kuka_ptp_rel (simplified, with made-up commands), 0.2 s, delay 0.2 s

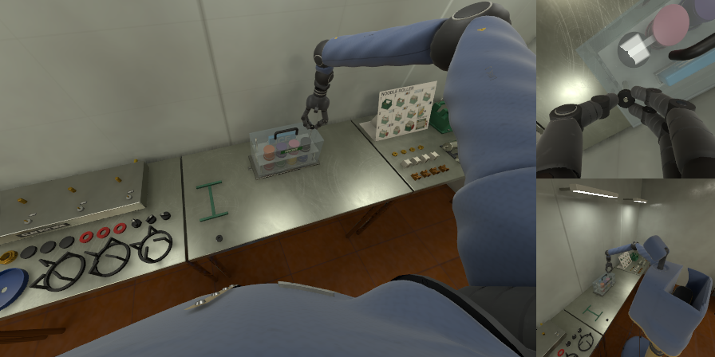R joints 97 26 -122 66 -65 17 63, 962 -280 215, 0 0 -100, 36 93 0, 17, tips 0 -23 176, 15 17 178, -15 16 178. Torso joints 933. Base. Head -2 54. Camera 133 -9 888, 58 -2 -81, -4 -100 0

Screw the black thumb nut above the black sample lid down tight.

PTP_REL {A1 -0.77, A2 0.30, A3 1.64, A4 -0.34, A5 -1.01, A6 -0.90, A7 6.04}
GRIP(1.4)
SET_thumb({thumb_x 0.0, thumb_y 1.8, thumb_z -1.9})
SET_index({index_x 0.0, index_y -1.2, index_z -0.1})
SET_middle({middle_x 0.0, middle_y -2.8, middle_z -2.3})
